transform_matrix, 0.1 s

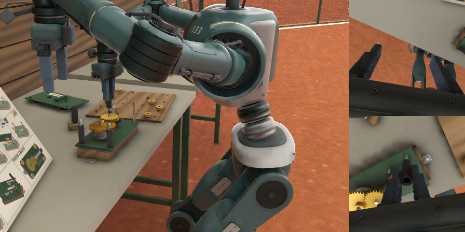R 413 -164 124, 0 -1 -100, -45 -89 1, 17. L 417 322 317, 0 0 -100, 0 -100 0, 80. Base. Camera 118 1154 559, 5 -93 -35, -100 -6 2
right matrix: 0.892 -0.451 -0.001 0.413 -0.451 -0.892 -0.006 -0.164 0.002 0.006 -1.000 0.124; gripper: 0.017
left matrix: 1.000 0.002 -0.003 0.417 0.002 -1.000 -0.001 0.322 -0.003 0.001 -1.000 0.317; gripper: 0.080
base: 0.000 0.000 0.000

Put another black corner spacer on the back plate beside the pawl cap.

right matrix: 0.892 -0.451 0.000 0.413 -0.451 -0.892 -0.007 -0.164 0.003 0.006 -1.000 0.102; gripper: 0.000
